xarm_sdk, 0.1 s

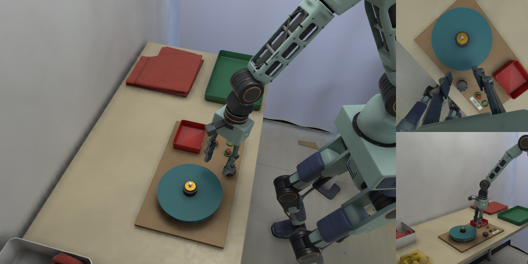R 512 28 131, 17 8 -98, 71 -70 6, 56. Base. Camera 664 577 900, -10 -65 -75, -99 10 5
arm.set_servo_cartesian([512.3, 27.7, 130.7, 176.4, -10.2, 46.0])
arm.set_gripper_position(346)
base.move(0.0, 0.0, 0.0)

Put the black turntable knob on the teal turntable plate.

arm.set_servo_cartesian([493.0, 15.5, 125.9, 177.4, -6.2, 54.4])
base.move(-0.1, -0.1, 0.0)
